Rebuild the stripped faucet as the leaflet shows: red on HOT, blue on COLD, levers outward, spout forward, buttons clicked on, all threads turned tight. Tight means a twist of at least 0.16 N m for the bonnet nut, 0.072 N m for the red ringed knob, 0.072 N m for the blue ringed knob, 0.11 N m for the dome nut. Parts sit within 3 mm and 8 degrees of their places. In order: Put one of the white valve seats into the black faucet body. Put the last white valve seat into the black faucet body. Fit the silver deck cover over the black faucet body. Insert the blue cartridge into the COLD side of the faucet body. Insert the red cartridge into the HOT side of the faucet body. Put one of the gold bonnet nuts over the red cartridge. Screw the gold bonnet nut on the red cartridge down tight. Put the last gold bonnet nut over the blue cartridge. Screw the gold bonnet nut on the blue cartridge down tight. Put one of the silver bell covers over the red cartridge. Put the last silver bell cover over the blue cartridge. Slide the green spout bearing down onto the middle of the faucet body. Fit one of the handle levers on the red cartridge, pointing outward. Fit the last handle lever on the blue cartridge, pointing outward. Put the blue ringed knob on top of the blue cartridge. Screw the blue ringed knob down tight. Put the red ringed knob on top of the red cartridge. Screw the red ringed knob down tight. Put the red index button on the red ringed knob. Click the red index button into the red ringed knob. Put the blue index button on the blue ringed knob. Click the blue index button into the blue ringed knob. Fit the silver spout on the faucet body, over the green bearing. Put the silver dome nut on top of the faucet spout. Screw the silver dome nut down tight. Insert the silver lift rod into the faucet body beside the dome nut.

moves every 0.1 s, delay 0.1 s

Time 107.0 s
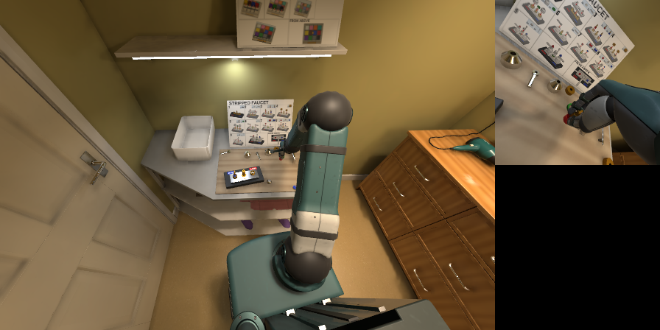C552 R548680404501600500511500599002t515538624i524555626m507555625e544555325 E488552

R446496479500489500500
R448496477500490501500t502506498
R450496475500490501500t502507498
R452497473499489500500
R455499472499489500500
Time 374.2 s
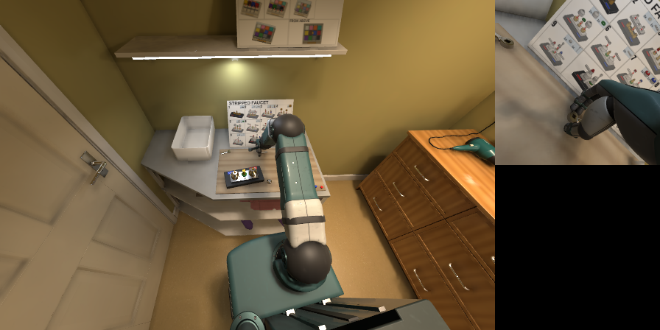C552 R521700432500600501492499600026t515526625i524566626m507566626e531582345 E488552

Rt500505500i500494500m500494500
Rt500506500i500493500m500494500
Rt500506500i500493500m500494500
Rt500502499i500493499m500499499
Rt500504499i500497499m499498499
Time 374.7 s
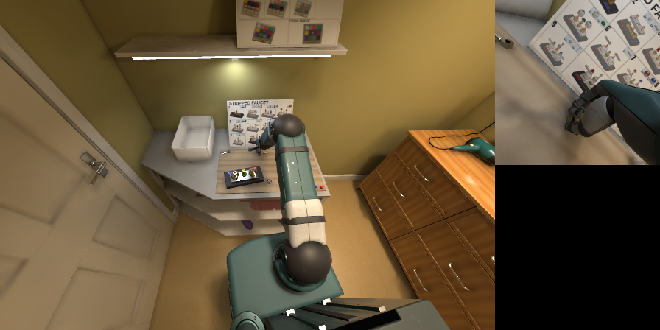C552 R521700432500600501492499600014t515528625i524556626m507559626e531582345 E488552

Rt501510497i499497498m499496498
Rt501515496i499495498m499493498
Rt502517495i498494498m500493497
R499497498
R497489493t501515496
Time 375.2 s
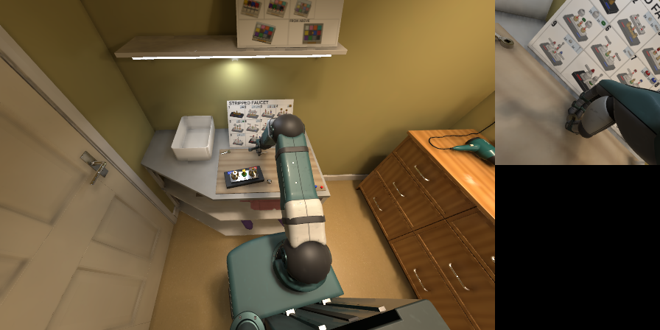C552 R521700432500600501492499600012t515530624i524556626m506558626e531582345 E488552

R494481483501499500500i499493497
R490476471500498500500
R488474463500497500500
R488473459500497500500
R488473457500496500500
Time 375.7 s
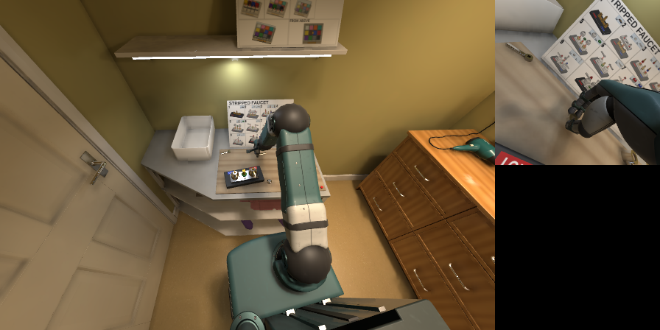C552 R516690419500600502489498599012t515530624i524555625m507559626e529570337 E488552

R489473457499496500500
R490474457499497500500
R490474456499497500500
R491477457499497500500
R493481458499497500500
